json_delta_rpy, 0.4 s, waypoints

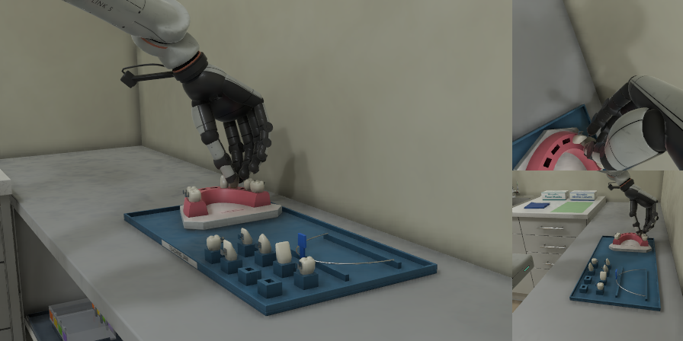R 714 267 935, 6 -35 -94, 90 42 -10, 6, tips 21 50 177, 30 83 179, 6 71 178, -18 72 173, -39 75 155. Base. Camera 154 -773 1159, 49 85 -19, 86 -51 -2

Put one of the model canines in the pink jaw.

{"arm": {"position": {"x": -0.1, "y": -0.3, "z": -3.8}, "grip": 0.00, "thumb": {"thumb_x": 1.1, "thumb_y": 5.8, "thumb_z": -1.4}, "index": {"index_x": 0.2, "index_y": -4.9, "index_z": -1.6}, "middle": {"middle_x": 0.0, "middle_y": -0.1, "middle_z": 0.0}}, "base": {"forward": -0.1, "left": 0.0, "turn_left": 0.0}}
